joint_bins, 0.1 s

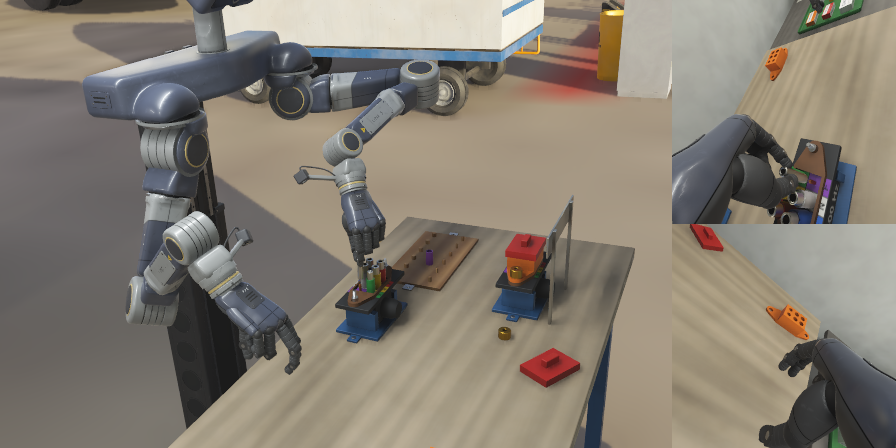R joints 90 25 -52 116 41 -95 -19, 383 -392 1007, 0 0 -100, 100 1 0, 69, tips 15 5 125, 24 88 126, 6 89 126, -10 40 66, -21 39 60. L joints 26 90 -108 122 44 -57 69, 358 -19 1009, 1 0 -100, -72 70 -1, 0, tips 15 -35 124, 17 -57 125, 7 -44 67, -10 -41 59, -22 -40 53. Torso joints 666. Base. Camera 992 -1176 1668, -47 79 -40, 87 48 -7

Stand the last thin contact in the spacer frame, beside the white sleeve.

128 128 128 128 128 128 128 184 128 128 128 128 128 128 128 128 128 128 128 128 128 128 128 128 127 127 128 126 128 128 0 128 128 128 127 127 129 128 128 128 128 128 128 128 128 128 128 128 128 128
